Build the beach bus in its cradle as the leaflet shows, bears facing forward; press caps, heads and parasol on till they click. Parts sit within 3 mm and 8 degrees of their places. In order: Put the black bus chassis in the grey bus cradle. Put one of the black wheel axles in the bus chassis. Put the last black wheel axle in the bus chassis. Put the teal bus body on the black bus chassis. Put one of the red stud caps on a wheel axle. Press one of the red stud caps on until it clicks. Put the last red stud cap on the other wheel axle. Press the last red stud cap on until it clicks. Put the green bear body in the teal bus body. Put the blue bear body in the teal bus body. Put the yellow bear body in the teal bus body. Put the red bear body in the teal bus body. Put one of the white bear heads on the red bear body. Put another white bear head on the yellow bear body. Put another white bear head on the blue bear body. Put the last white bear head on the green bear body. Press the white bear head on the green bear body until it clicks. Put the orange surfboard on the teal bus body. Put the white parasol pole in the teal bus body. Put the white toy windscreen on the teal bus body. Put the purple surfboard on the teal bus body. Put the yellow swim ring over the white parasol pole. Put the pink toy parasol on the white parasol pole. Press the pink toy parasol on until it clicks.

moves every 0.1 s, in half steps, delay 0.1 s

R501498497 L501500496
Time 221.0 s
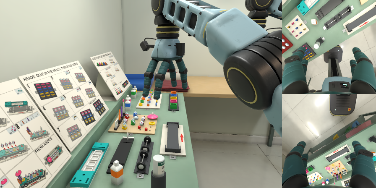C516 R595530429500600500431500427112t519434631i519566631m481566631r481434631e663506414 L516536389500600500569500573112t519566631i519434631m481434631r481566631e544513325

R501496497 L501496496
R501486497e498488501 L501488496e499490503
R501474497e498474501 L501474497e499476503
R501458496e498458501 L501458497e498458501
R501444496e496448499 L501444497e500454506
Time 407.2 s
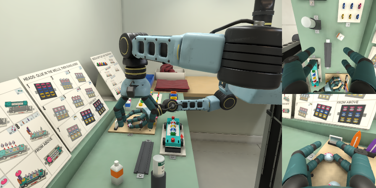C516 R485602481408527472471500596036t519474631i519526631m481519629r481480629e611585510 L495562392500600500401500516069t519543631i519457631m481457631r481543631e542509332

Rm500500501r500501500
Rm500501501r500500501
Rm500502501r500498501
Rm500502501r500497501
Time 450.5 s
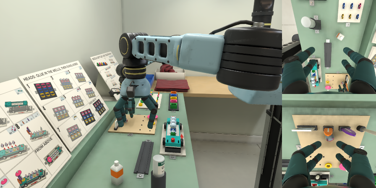C516 R483598497507600499517500599036t518474631i519526631m481526631r481474631e547516523 L494562392500600500401500516069t519543631i519457631m481457631r481543631e542509332

hold
hold
hold
R503514501501500502500
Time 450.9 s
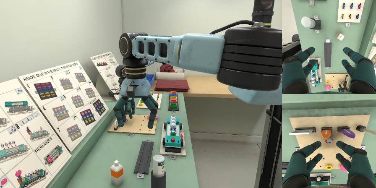C516 R483598497508600499518500598036t518474631i519526631m481526631r481474631e546517522 L495562392500600500401500516069t519543631i519457631m481457631r481543631e542510332

R503528501
R503538501
R503536501e494518483
R503526501e498514488
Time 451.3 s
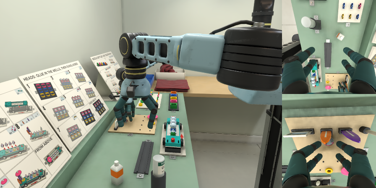C516 R483604497507600499518499598036t518474631i519526631m481526631r481474631e546519521 L495562392500600500401500516069t519543631i519457631m481457631r481543631e542509332

Re497508491
hold
Rt500506500i500495500m500495500r500504500
hold
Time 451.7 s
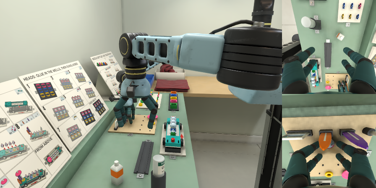C516 R482606497507600499518500598034t518475631i519525631m481525631r481475631e546520520 L495562392500600500401500516069t519543631i519457631m481457631r481543631e542509332

Rt500506500i500495500m500495500r500504500
Rt500505500i500495500m500495500r500504500
Ri500496500m500495500r500504500
Rt500501499i500500499r500504500
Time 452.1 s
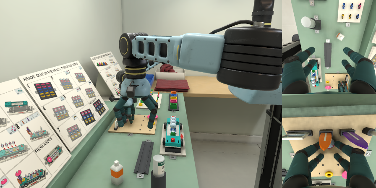C516 R482605497507600499518500598024t518481632i519521632m481519631r481480631e546520520 L495562392500600500401500516069t519543631i519457631m481457631r481543631e542509332

Rt500504498i500494498m500497499r500503499
Rt500507497i500489496m500493497r500507497
Rt500510497i500485495m500489496r500510496
hold
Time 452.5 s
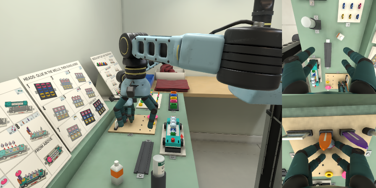C516 R482605497507600499518500598022t518482631i519520631m481510628r481488628e546520520 L495562392500600500401500516069t519543631i519457631m481457631r481543631e542509332

Rm500495498
Ri500485495
Rr500501500
hold
Rt500508498i500486496m500501501r500500501
R504492501
